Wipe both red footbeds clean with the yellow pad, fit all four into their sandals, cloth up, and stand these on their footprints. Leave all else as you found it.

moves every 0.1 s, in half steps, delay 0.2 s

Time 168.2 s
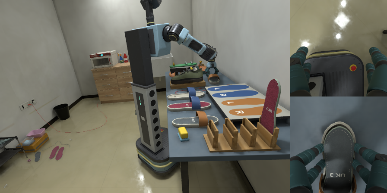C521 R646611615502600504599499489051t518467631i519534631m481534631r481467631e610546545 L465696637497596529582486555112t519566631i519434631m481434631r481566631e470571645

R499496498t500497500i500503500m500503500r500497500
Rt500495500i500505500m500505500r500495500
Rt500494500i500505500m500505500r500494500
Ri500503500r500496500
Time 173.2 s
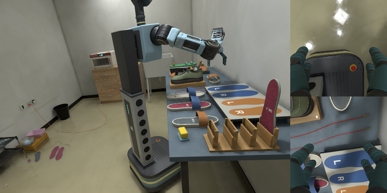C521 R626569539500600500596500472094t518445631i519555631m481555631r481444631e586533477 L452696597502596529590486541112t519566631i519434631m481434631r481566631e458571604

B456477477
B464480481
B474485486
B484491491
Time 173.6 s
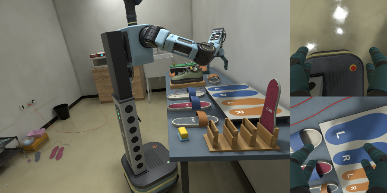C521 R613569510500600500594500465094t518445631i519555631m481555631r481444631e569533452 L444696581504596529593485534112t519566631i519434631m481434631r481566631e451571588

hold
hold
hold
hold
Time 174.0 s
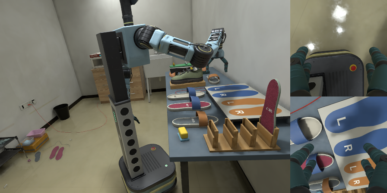C521 R610569505500600500593500463094t518445631i519555631m481555631r481444631e565533446 L442696578505596529593485532112t519566631i519434631m481434631r481566631e450571584

hold
hold
hold
hold
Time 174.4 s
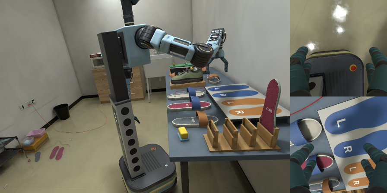C521 R610569505500600500593500463094t518445631i519555631m481555631r481444631e565533446 L443696578505596529593486533112t519566631i519434631m481434631r481566631e450571584

hold
R480482507517498501500e495490471
R459464514538496504500e483488444
R429440524565492507500
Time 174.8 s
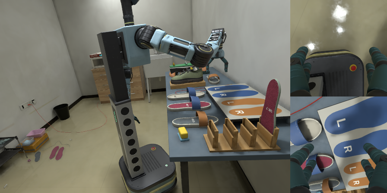C521 R610569505499600502593501464094t518445631i519555631m481555631r481444631e565532445 L443696578505596529593486533112t519566631i519434631m481434631r481566631e450571584

R408422531585488510500
R404406527598490507500e417510388
R413396519600496504500e402504385
R434390500597506499500e389500392
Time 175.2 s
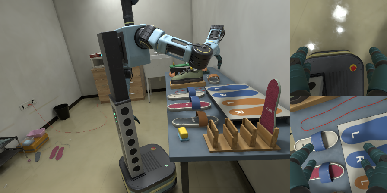C521 R595555511494586550594521475094t518445631i519555631m481555631r481444631e556532429 L443696578505596529593486533112t519566631i519434631m481434631r481566631e450571584

R454388485590516494500e378524416
R475388461584530486500e363568455
R494392435580542481500e350606496
R512412406571552479500e342614525
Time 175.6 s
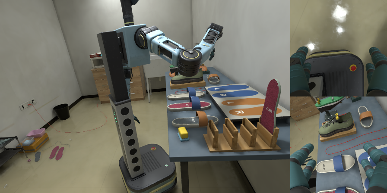C521 R588538510502555584594528479094t518445631i519555631m481555631r481444631e537536414 L443696578505596529593486533112t519566631i519434631m481434631r481566631e450571584

R522440386560558478500
R527476369543562480500
R531506358530564480500
R533526352519564482500
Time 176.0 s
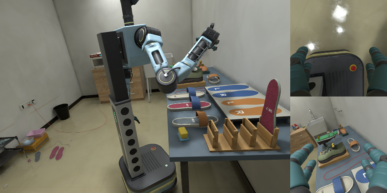C521 R592525493535519592588528461094t518445631i519555631m481555631r481444631e512554420 L443696578505596529593486533112t519566631i519434631m481434631r481566631e450571584

R536536348515564484500
R531542348509562485500
R526548348505562486500
R514554350501560488500
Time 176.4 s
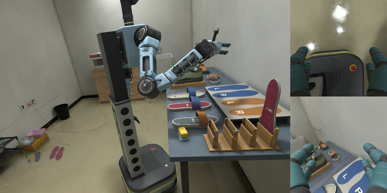C521 R599530468567505574571525434094t518445631i519555631m481555631r481444631e494561431 L442696578505596529593486533112t519566631i519434631m481434631r481566631e450571584

R506558351497558490500
R496560351493554492500
R490564351488552496500
R485566352485552496500
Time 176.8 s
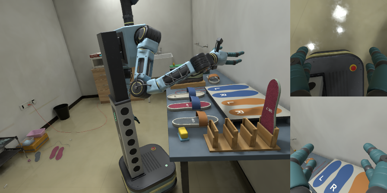C521 R601539442588500548547520414094t518445631i519555631m481555631r481444631e486564441 L442696578505596529593486533112t519566631i519434631m481434631r481566631e450571584

R482568353484552498500
R481570354484550498500
R481570354484550498500
R486568361484548498500
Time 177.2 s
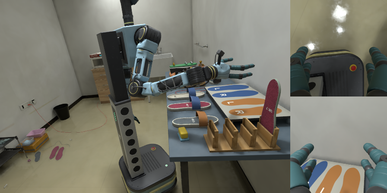C521 R598551413598501518518511402094t518445631i519555631m481555631r481444631e483565447 L442696578505596529593486533112t519566631i519434631m481434631r481566631e450571584

R492564373486544499500
R508556395488536499500
R521548417492528501500
R540538445494520501500
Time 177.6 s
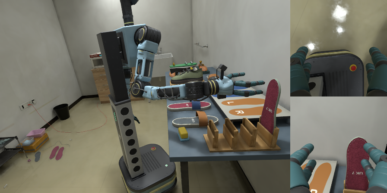C521 R597560394600500497497503400094t518445631i519555631m481555631r481444631e488567449 L442696578505596529593486533112t519566631i519434631m481434631r481566631e450571584

R551528466
R553520483
R546514493
R530508498
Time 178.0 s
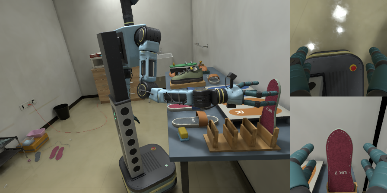C521 R606566386599500489489501401094t518445631i519555631m481555631r481444631e497569447 L442696578505596529593486533112t519566631i519434631m481434631r481566631e450571584

R516504499
hold
hold
R499500502
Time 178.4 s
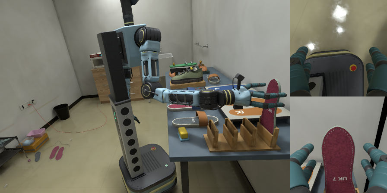C521 R609567386599500489489501401094t518445631i519555631m481555631r481444631e500569446 L442696578505596529593486533112t519566631i519434631m481434631r481566631e450571584

hold
Rt500508500i500491500m500491500r500510500
R504500501500500503500t500512500i500488500m500488500r500513500
R507498500t500512500i500488500m500488500r500513500
R506498499500500503500t500512500i500488500m500488500r500513500
Rt500501500i500498500m500498500r500502500
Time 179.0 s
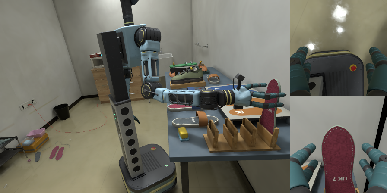C521 R609567386599501489489501401077t518454631i519547631m481547631r481453631e500569445 L442696578505596529593486533112t519566631i519434631m481434631r481566631e450571584

Rt500506500i500490500m500490500r500510500
Rt500505500i500495500m500495500r500505500
Rt500505500r500501500
Ri500493500m500493500r500508500
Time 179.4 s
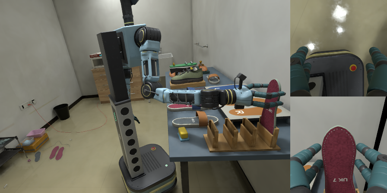C521 R610567385599502489489501401062t518461631i519540631m481540631r481460631e500568445 L442696578505596529593486533112t519566631i519434631m481434631r481566631e450571584

Rt500510499i500483498m500483498r500518498
Rt500517497i500473495m500473495r500528495
Rt500517497i500473494m500473494r500528494
R500500503
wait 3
R500480503e488494486
R500456503e483490477
R502422504
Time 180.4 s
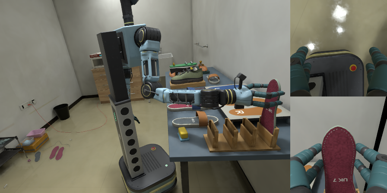C521 R610567385599502489489501401059t519463631i519538631m481538631r481462631e500568444 L442696578505596529593486533112t519566631i519434631m481434631r481566631e450571584

R501396506
R503382510500498500500
R504384518498496499500
R507404543499490502500
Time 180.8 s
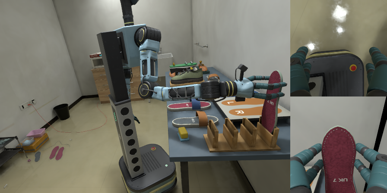C521 R610554386599502489489501401059t519463631i519538631m481538631r481462631e496565437 L442696578505596529593486533112t519566631i519434631m481434631r481566631e450571584

R511428574496482505500
R516456608497472508500
R519476633495464509500
R521488650494460511500
